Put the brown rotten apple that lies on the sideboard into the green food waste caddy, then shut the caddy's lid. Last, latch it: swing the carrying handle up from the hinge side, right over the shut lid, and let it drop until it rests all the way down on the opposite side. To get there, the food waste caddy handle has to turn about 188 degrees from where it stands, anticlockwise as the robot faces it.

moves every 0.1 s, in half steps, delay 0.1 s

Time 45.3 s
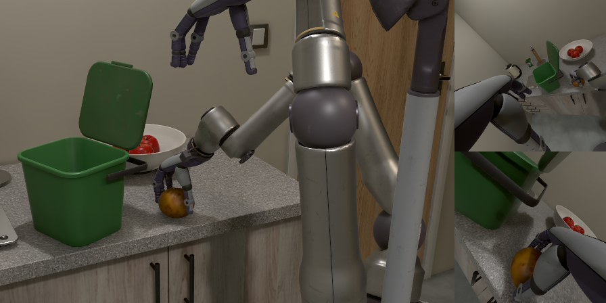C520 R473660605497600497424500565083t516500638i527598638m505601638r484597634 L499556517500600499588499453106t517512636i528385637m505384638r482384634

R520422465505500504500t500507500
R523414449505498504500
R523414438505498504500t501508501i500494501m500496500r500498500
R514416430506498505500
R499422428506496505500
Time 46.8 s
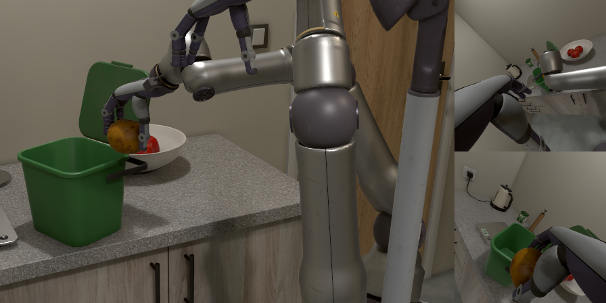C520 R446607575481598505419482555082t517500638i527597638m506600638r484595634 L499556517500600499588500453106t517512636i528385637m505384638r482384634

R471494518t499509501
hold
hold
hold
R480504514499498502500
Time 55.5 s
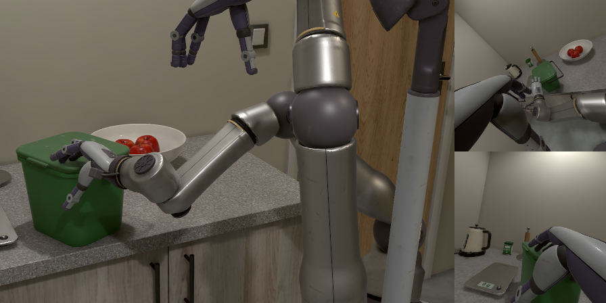C520 R420626552428566523471441575102t516492637i528610638m505611638r482618632 L499556517500600499588500453106t517512636i528385637m505384638r482384634

Rr501487503
Rr501486503
R497512503r501485503
R500492506r502484504
R505474512r502483504
R518472521498500499500r501485503
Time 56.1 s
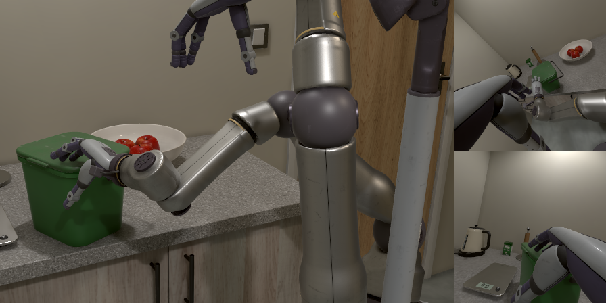C520 R420624553429566523470441575102t516492637i528610638m505611638r483610634 L499556517500600499588499453106t517512636i528385637m505384638r482384634

R535482533507502501500r501493501
R550488549513506503500r499506499
R562494562517508502500r499511498
R573502572520508501500
R573510577521508503500
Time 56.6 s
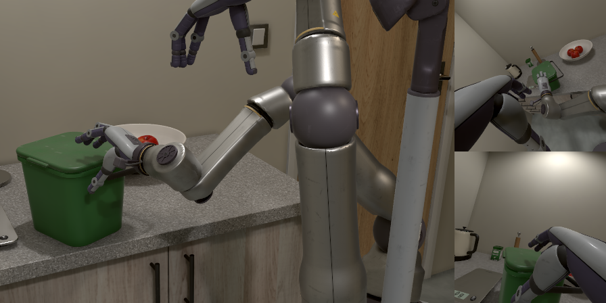C520 R433620566429562533474433570102t516492637i528610638m506611638r483608635 L499556517500600499588499453106t517512636i528385637m505384638r482384634

R569516579521508503500r500502499
R564522585521508503500
R551530587519508503500
R536534587517508504500
R519526578514508505500
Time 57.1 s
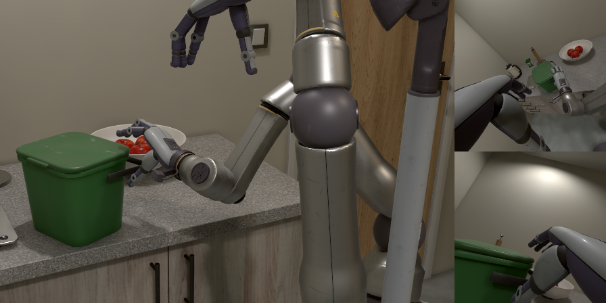C520 R449626588430552549481420557102t516492637i528610638m505611638r483611634 L499556517500600499588499453106t517512636i528385637m505384638r482384634

R509514563512506505500
R505488539507504504500
R506466524505504504500
R505450512502502504500
R503446505502500504500
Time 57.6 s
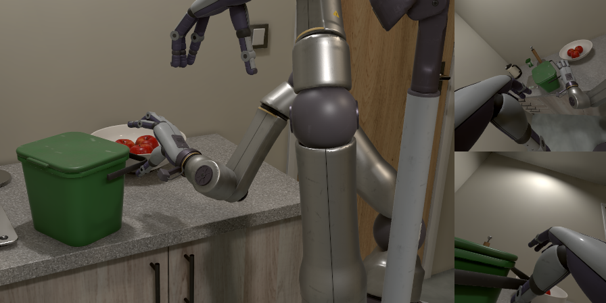C520 R452623601430545556486415551102t516492637i528610638m505611638r483611633 L499556517500600499588500453106t517512636i528385637m505384638r482384634

R503436497502500504500
R498430490500500506500
R489422480501500508500
R478424467501500508500
R469430454501500508500
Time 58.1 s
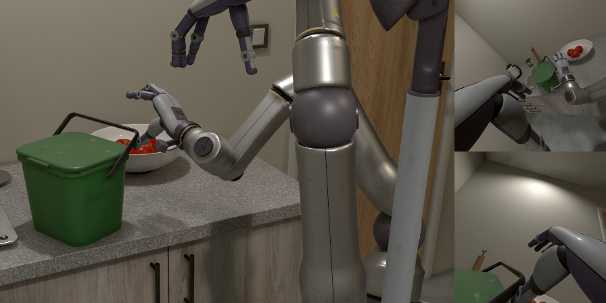C520 R451605598428541556491414550102t516492637i528610638m506611638r483611633 L499556517500600499588499453106t517512636i528385637m506384638r482384634

R462440443498500509500t501500500
R454456434498498509500
R450470430498498509500
R447490427499498507500
R448504426499498507500
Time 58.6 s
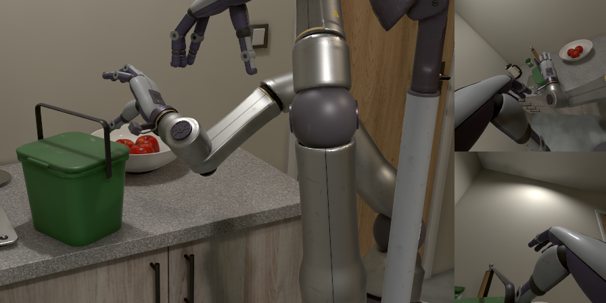C520 R439591582425536555497415552102t517492637i528610638m505611638r483611633 L499556517500600499588500453106t517512636i528385637m506384638r482384634

R457518425498498506500
R472524425
R510508437499498502500
R542490449496498499500
R552480465497498497500
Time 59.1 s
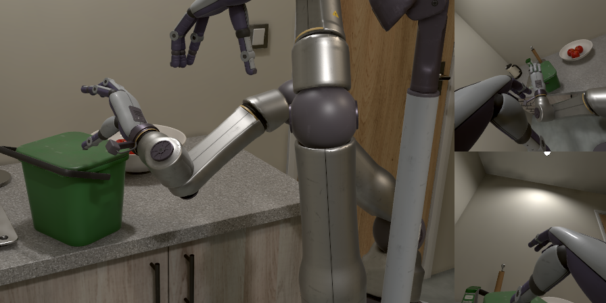C520 R433594563423535553499416554102t517492637i528610638m505611638r483611633 L499556517500600499588499453106t517512636i528385637m506384638r482384634

R541484477
R525490490
R508498494498500499500
R500502500
hold
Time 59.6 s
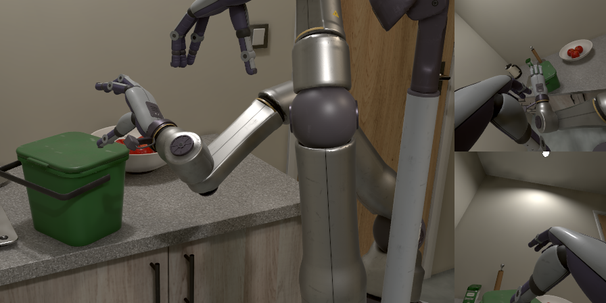C520 R441592558423537552497416555102t517492637i528610638m506611638r483611633 L499556517500600499588499453106t517512636i528385637m506384638r482384634

hold
hold
hold
hold
hold
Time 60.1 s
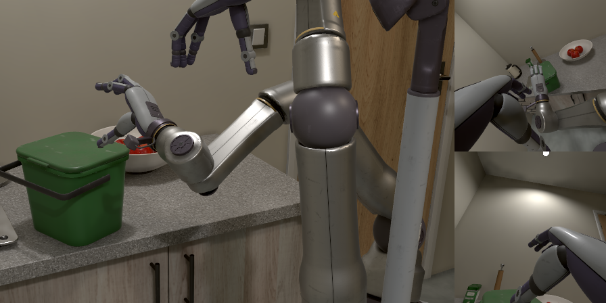C520 R441592558423537552497417555102t517492637i528610638m506611638r483611633 L499556517500600499588499453106t517512636i528385637m505384638r482384634

hold
hold
hold
hold
hold
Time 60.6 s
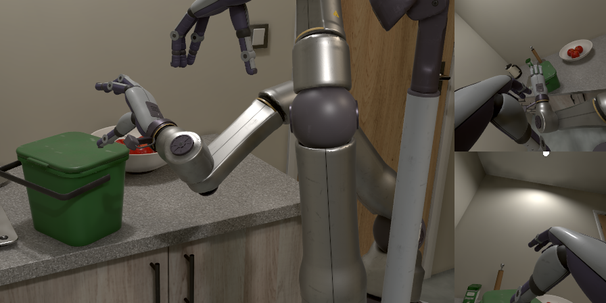C520 R441592558423537552497417555102t517492637i528610638m505611638r483611633 L499556517500600499588499453106t517512636i528385637m506384638r482384634

done
